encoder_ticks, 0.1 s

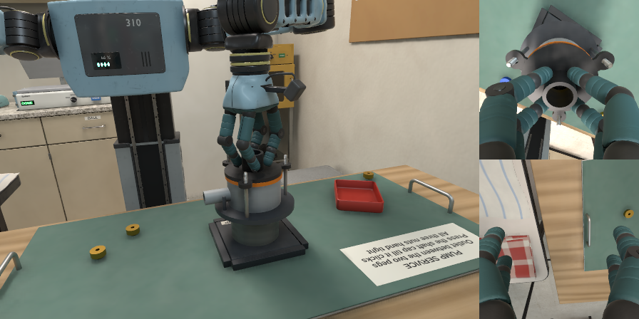R joints 112 54 -102 103 -77 92 138, 470 -234 243, 0 0 -100, 0 100 0, 112, tips 19 -66 131, 19 66 131, -19 66 131, -19 -66 131. L joints 97 52 -100 97 -86 85 -9, 500 242 159, 0 0 -100, 60 -80 0, 15, tips 19 16 131, 19 -15 132, -19 -15 132, -19 17 131. Torso joints 745. Base. Camera 966 146 322, -93 15 -33, 17 98 -4
3317,2660,885,3218,1176,3099,3618,112,19,-66,131,19,66,131,-19,66,131,-19,-66,131,3156,2638,911,3149,1069,3018,1949,15,19,16,131,19,-15,132,-19,-15,132,-19,17,131,745,0,0,2048

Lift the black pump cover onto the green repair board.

3317,2660,885,3218,1176,3099,3618,112,19,-66,131,19,66,131,-19,66,131,-19,-66,131,3158,2638,912,3149,1071,3020,1948,0,19,10,129,19,-2,126,-19,-2,126,-19,5,127,745,0,0,2048
